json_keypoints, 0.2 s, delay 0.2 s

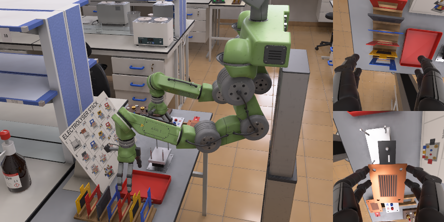R 476 -111 162, 2 1 -100, 100 -9 2, 79, tips 18 -49 147, 18 46 147, -18 46 147, -18 -49 146. L 453 320 201, 0 0 -100, 9 -100 0, 126, tips 18 74 147, 18 -74 147, -18 -74 147, -18 74 147. Base. Camera -21 1324 1076, 26 -84 -48, -96 -28 -4
{"right": {"points": [473.8, -112.4, 282.1, 426.9, -106.9, 161.2, 525.5, -115.8, 163.1], "thumb": [18.4, -48.8, 146.7], "index": [18.4, 46.2, 146.5], "middle": [-18.4, 46.1, 146.6], "ring": [-18.4, -48.8, 146.3]}, "left": {"points": [452.4, 319.9, 321.4, 459.2, 247.5, 201.2, 446.0, 393.0, 201.6], "thumb": [18.4, 74.0, 146.6], "index": [18.4, -74.1, 146.5], "middle": [-18.4, -74.1, 146.5], "ring": [-18.4, 74.1, 146.5]}, "base": [0.0, 0.0, 0.000]}

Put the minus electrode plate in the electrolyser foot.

{"right": {"points": [454.4, -65.4, 291.5, 412.9, -64.3, 171.4, 496.7, -64.1, 171.7], "thumb": [18.4, -30.7, 145.7], "index": [18.4, 16.6, 142.5], "middle": [-18.4, 16.5, 142.5], "ring": [-18.4, -17.2, 142.2]}, "left": {"points": [452.4, 320.1, 321.4, 459.3, 247.7, 201.2, 446.1, 393.2, 201.6]}, "base": [0.1, 0.1, 0.000]}
